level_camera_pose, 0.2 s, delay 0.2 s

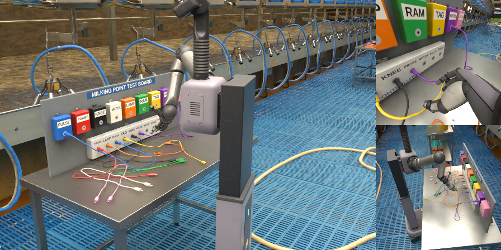R -178 616 1876, -64 76 14, 34 12 93, 29, tips 13 11 104, 13 67 106, 5 37 62, -8 34 55. Base. Camera 1530, 0 30 95, 100 0 0
R456654719436576514534512593029t500500500i500500500m500500500r500500500 B500500500

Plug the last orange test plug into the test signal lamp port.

R479656739438577515528504596029
